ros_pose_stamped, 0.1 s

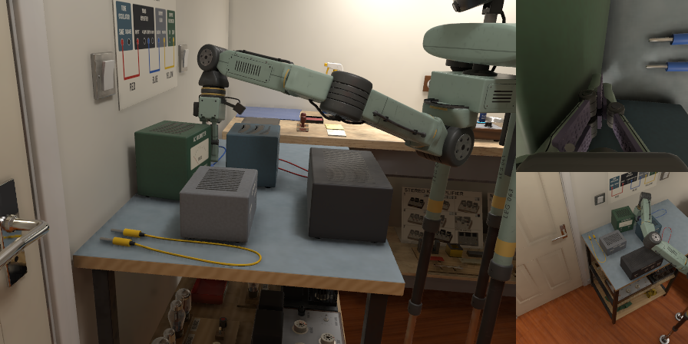R 822 -140 74, 8 20 -98, -38 -90 -22, 0. Base. Camera 987 935 386, -25 -92 -31, -97 25 4
pose: {position: {x: 0.8223, y: -0.1398, z: 0.0740}, orientation: {x: -0.975, y: 0.195, z: -0.019, w: 0.107}}
gripper: {position: 0.0000}
base: {forward: 0.0000, left: 0.0000, turn_left: 0.000}

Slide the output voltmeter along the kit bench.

pose: {position: {x: 0.8292, y: -0.1295, z: 0.0730}, orientation: {x: -0.976, y: 0.184, z: -0.022, w: 0.117}}
gripper: {position: 0.0002}
base: {forward: -0.0001, left: -0.0001, turn_left: 0.000}
